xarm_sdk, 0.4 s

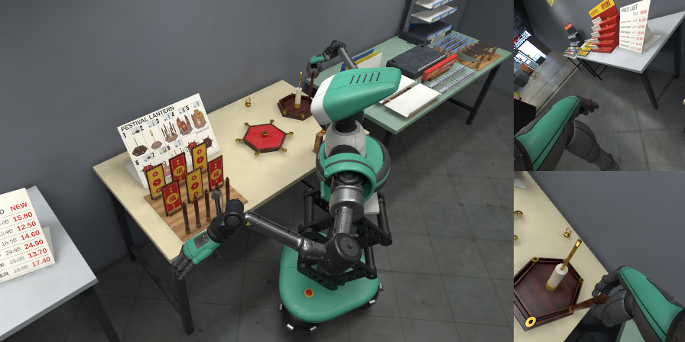R 138 -806 171, 1 0 -100, 92 -38 1, 10, tips 15 33 125, 24 59 125, 6 58 126, -10 42 60, -21 40 54. L 494 553 330, 1 0 -100, -89 -45 -1, 96, tips 15 12 123, 21 -106 124, 4 -106 125, -13 -107 122, -28 -104 102. Base. Camera 290 1180 1323, 5 -72 -69, -100 -10 3
right.set_servo_cartesian([137.7, -806.2, 170.6, 179.5, -0.1, 67.5])
right.set_gripper_position(90)
right.move_thumb(14.7, 33.0, 124.5)
right.move_index(24.0, 58.6, 125.1)
right.move_middle(6.0, 57.8, 125.9)
right.move_ring(-9.5, 41.7, 59.6)
right.move_little(-21.3, 40.2, 54.5)
left.set_servo_cartesian([493.7, 553.2, 330.3, -179.4, -0.2, -63.5])
left.set_gripper_position(850)
left.move_thumb(15.1, 12.0, 123.1)
left.move_index(21.1, -105.7, 124.2)
left.move_middle(4.0, -106.2, 125.3)
left.move_ring(-12.5, -106.9, 121.6)
left.move_little(-28.1, -104.4, 102.2)
base.move(0.0, 0.0, 0.0)

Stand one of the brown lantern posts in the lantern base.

right.set_servo_cartesian([137.7, -806.3, 166.3, 179.5, 0.0, 67.5])
right.set_gripper_position(0)
right.move_thumb(15.0, 38.4, 123.4)
right.move_index(23.0, 55.8, 124.7)
right.move_middle(6.6, 54.5, 124.8)
right.move_ring(-9.6, 41.9, 59.4)
right.move_little(-21.1, 40.2, 54.4)
left.set_servo_cartesian([493.8, 553.4, 330.4, -179.4, -0.2, -63.5])
